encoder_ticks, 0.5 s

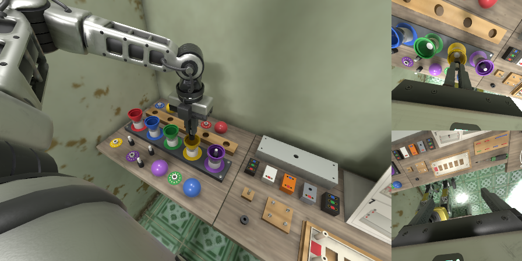R joints 13 124 20 121 -43 98 -143, 265 -305 1211, 0 0 -100, 0 -100 0, 110. L joints 112 57 -121 117 -84 74 -117, 390 244 963, 0 0 -100, 13 -99 0, 9. Torso joints 439. Base. Head 33 46. Camera 108 44 1314, 58 38 -72, 55 -84 0
2194,3462,2280,3425,1557,3161,420,110,3327,2695,666,3375,1087,2886,719,9,439,0,0,2048,2425,2569

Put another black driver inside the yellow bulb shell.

2195,3462,2280,3425,1557,3161,420,110,3293,2688,657,3365,1060,2857,721,8,439,0,0,2048,2424,2568
